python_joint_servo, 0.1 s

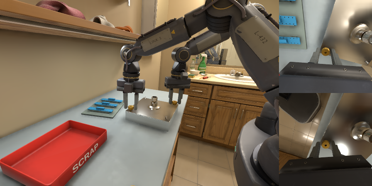R joints -30 45 5 88 -23 61 -90, 455 25 63, 0 0 -100, 68 73 0, 34. L joints -32 53 -57 76 25 66 101, 564 225 63, 0 0 -100, -87 -49 0, 35. Torso joints 462. Base. Camera 185 593 301, 63 -71 -31, -74 -68 3
right.servo_j([-0.515, 0.778, 0.080, 1.537, -0.398, 1.062, -1.575])
right.gripper.move(0.034)
left.servo_j([-0.564, 0.930, -0.992, 1.319, 0.433, 1.155, 1.756])
left.gripper.move(0.035)
torso.move(0.462)
base.move(0.000, 0.000, 0.000)

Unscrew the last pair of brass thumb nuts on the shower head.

right.servo_j([-0.601, 0.778, -0.047, 1.536, -0.300, 1.039, -1.130])
left.servo_j([-0.515, 0.879, -0.869, 1.317, 0.308, 1.130, 1.313])
